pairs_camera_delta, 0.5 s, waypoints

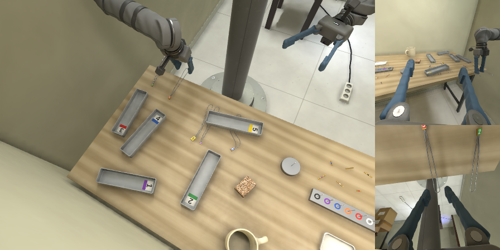R -12 -235 925, 20 16 97, -89 -38 24, 40. L 369 -225 724, -77 62 -15, -61 -65 46, 124. Camera 772, -7 -42 -90

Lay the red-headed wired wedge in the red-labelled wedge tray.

R: position x=+2 y=+12 z=+25 rotation rx=-0.2 ry=+0.0 rz=+0.1
